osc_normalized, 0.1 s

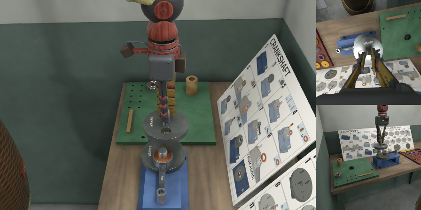R 598 -138 217, 0 1 -100, 45 89 0, 18. Camera 417 -713 743, 21 74 -64, 95 -31 -4

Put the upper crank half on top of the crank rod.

[-0.026, -0.031, -0.014, 0.000, 0.000, 0.000, 0.86]
